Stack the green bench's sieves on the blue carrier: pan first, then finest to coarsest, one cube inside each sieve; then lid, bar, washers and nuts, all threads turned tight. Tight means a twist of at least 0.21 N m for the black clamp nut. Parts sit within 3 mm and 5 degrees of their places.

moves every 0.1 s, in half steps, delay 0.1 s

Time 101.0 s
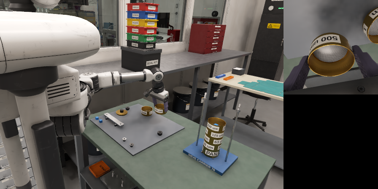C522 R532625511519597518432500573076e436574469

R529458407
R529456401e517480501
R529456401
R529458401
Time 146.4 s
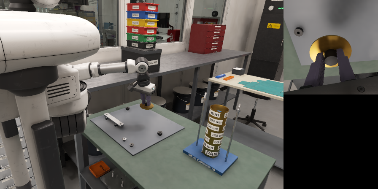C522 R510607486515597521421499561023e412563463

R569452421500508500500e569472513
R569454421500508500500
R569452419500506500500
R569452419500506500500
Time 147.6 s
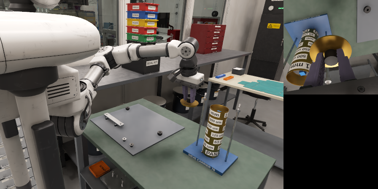C522 R554578437519597518431500572023e462541461

R596490457
R589496485
R579500515
R563502534
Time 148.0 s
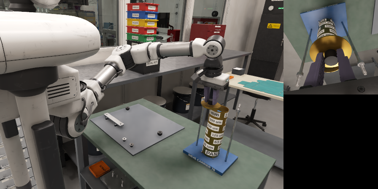C522 R573576428518597517432500573023e482539452

R546506536
R530512530
R515518516
R505516506
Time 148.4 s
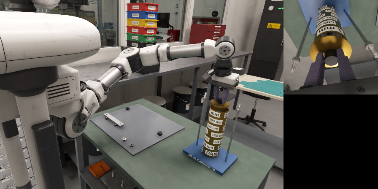C522 R584577434518597517432500573023e489541449

hold
hold
hold
R499502501
R500506500
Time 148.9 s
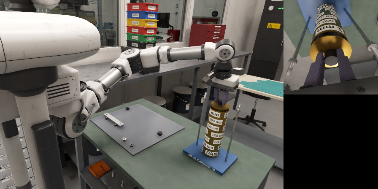C522 R584579435518597517432500573023e489542450

R501510501
R500512500
R500512500
R500510500
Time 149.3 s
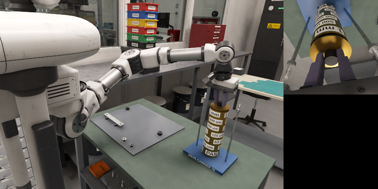C522 R584581435518597517432500573023e489543450

R500510500
hold
hold
hold
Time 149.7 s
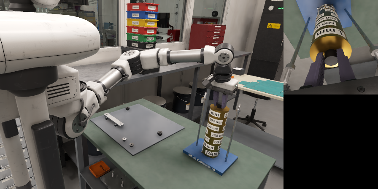C522 R584583435519597518432500573023e489543450

R500500500
hold
hold
hold
R500500500500500500513
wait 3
R500498500
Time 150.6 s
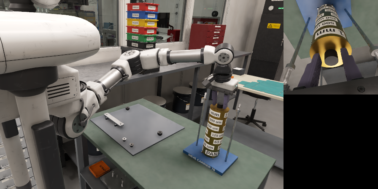C522 R584583435519597517432500573036e489543450

R499486499
R495470494
R482468484
R469480474
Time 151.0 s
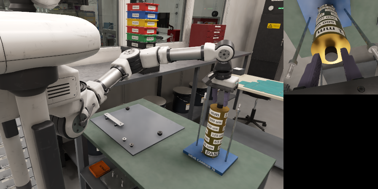C522 R584579434519597517432500573036e488542450

R451496469499498501500
R438504470499494501500
R426516489499486501500
R416526511497478503500
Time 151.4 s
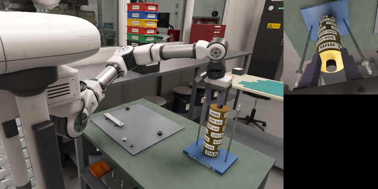C522 R573578428518597518430500571036e483539452

R410534535496472504500
R408538551494470505500
R409540560494468505500
R410540562494466505500
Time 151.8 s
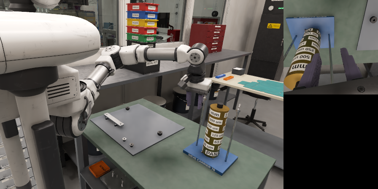C522 R555585435513598518417501556036e467541459

R413538562496466504500
R415538564496468504500
R416538565496468504500
R417538564494468503500
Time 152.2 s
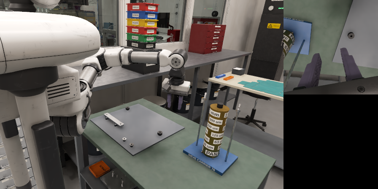C522 R536593448507598517406500535036e449544464

R417538564494466503500
R416538562494466503500
R416538562496468501500e417530497
R417538564496468501500
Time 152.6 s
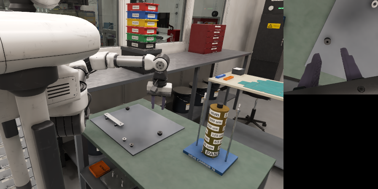C522 R519601461502599514401500511036e431549465

R417538564494468500500
R417536564494468500500
R416536562494468500500
R417538564494466500500
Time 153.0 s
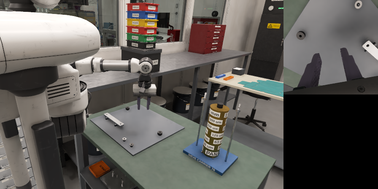C522 R501609474499600510401501488036e414555463

R419538565494466500500
R419536565497468500500
R419536562496468498500
R419536562496468498500
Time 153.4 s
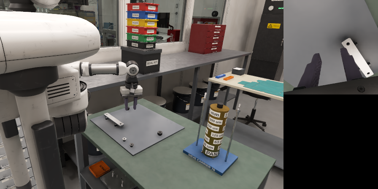C522 R484617488498600506406500465036e400560458

R417538564496468498500
R420538564496468498500
R422538563496468498500
R428538557497470497500
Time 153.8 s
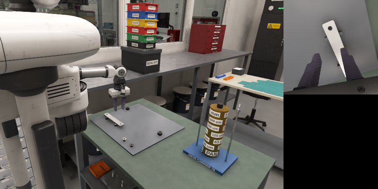C522 R467625501499600502417500444036e391565453

R447538543499478499500
R467536527499488499500
R487524512500494500500
hold
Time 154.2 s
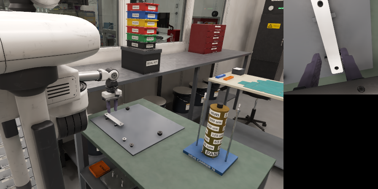C522 R457632508500600500425500433036e387570451

hold
hold
R500518500500502500503
R500536500e500528503
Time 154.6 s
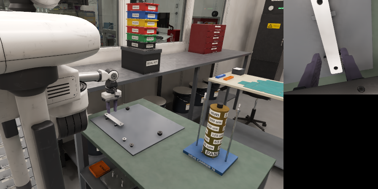C522 R457633508500600500426500433036e387570450

R500548500e500532500
R503546500
R501538501
R500528500
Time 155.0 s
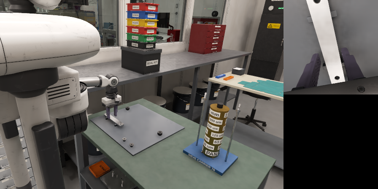C522 R457642508500600500425500433039e387575451

R500514500
hold
hold
R500500500500500500481
hold
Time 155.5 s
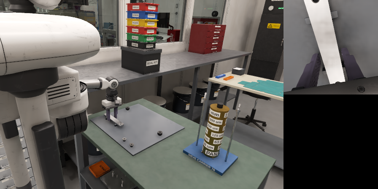C522 R457645508500600500425500433039e388577451

hold
hold
R500498500
R503480497
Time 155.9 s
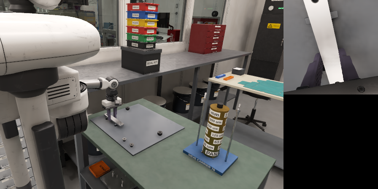C522 R457645508500600500425500433029e388577451

R510458493
R526446482
R545446470
R563448459
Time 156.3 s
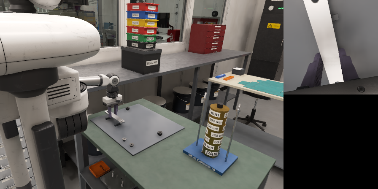C522 R459638507500600500425500433029e388574451

R576448453
R582448448
R582446448
R582446448
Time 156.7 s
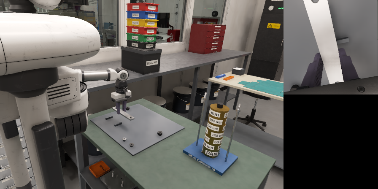C522 R474627498500600500425500433029e394568455

R582446448e553476525
R582446448500498500500e558478526
R581448449e561472523
R581448449
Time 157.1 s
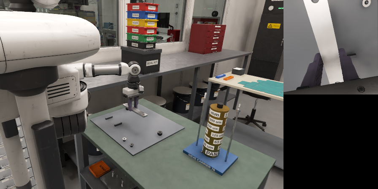C522 R491616487500600500426500433029e405562460

R582446450
R583446449
R582446448
R582446448
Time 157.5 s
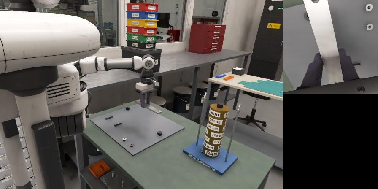C522 R509605477500600500426500433029e420555464

R581446449
R583446449
R583446449500498500500
R581446449
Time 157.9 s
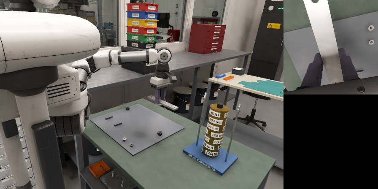C522 R526594466500600500426500433029e437548465

R581446449
R582446448
R583446449501500499500
R583446449
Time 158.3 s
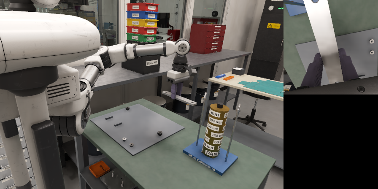C522 R543583455499600500427499432029e455541462

R582446448
R583452446
R586460446
R585474448
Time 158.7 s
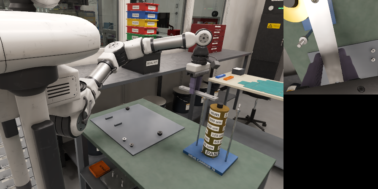C522 R560572445499600500427500432029e474536455

R579490450500500497500
R557508465
R534518480
R513514494
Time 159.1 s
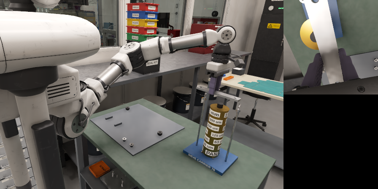C522 R576569435500600500427500432029e490535445

hold
hold
R500500500
R504500504
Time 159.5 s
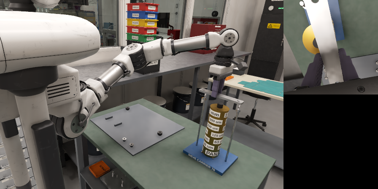C522 R578571434500600500427500432029e491536445

R508500506
R508500506
R508502506
R510502508
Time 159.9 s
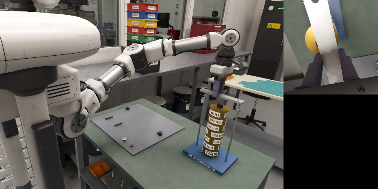C522 R579571435500600500427500432029e492536444

R510502508
R510500508
R510502508
R508504506
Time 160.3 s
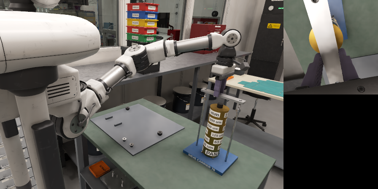C522 R581572437500600500427500432029e494537443

R507508505
R506508503
R503510503
R501510501
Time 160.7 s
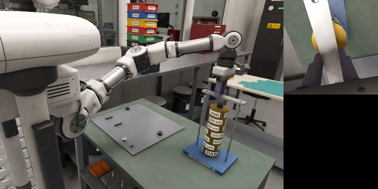C522 R583574438500600500427500432029e495538443

R500510500
R500512500
R500514500
R500512500
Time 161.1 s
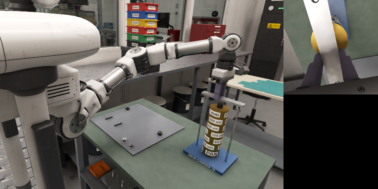C522 R583576438500600500427500432029e495539444

R500510500
R500510500
R500512500
R500512500
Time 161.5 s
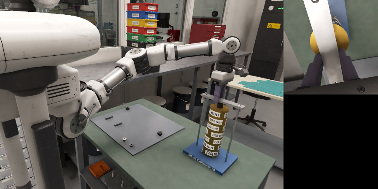C522 R583578438500600500427500432029e495540444

R500512500
R500510500
hold
hold
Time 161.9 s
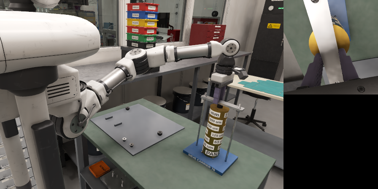C522 R583580438500600500427500432029e495541445

R500504500501500501510
R500504500501500501509
hold
hold
hold
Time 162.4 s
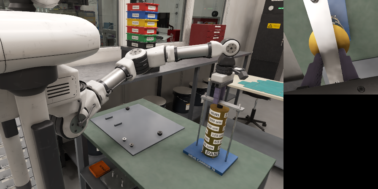C522 R583580438500600500427500432029e495541445

R500500500
R500490500
R500466500
R499446499499498499500
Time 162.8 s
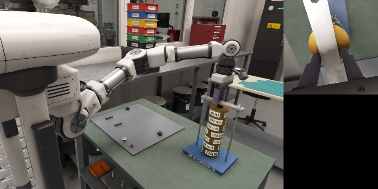C522 R583580438499600501427500432038e495541445

R492442500
R477454502500494500500
R456474505501488501500
R433494506501482501500
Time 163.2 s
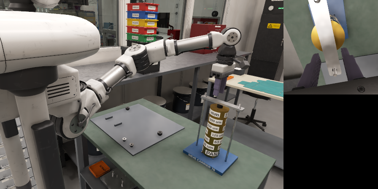C522 R581570438500600500428500431038e494536443

R412514510499476501500
R402532511499472501500
R402550511499468501500
R406564509499468501500
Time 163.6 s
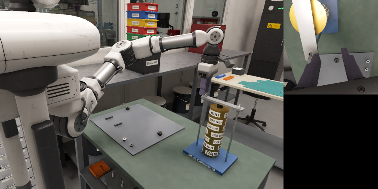C522 R564571439500600501440500420038e478534452

R412572510499468501500
R413572508499468501500
R413572508499468501500e415542534
R413572508500468500500e416554533
